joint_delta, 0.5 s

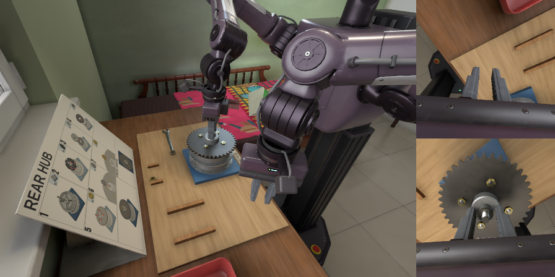R joints 125 20 -116 111 -66 26 28, 423 -52 150, 0 0 -100, -50 -86 0, 31. L joints 143 49 -135 119 -72 28 30, 424 239 184, 1 -3 -100, 85 -53 2, 19. Torso joints 665. Base. Camera 633 459 552, -28 -74 -61, -94 34 2

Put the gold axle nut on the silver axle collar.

R537518519503472542486505 L302365618333596465748514 B500500500
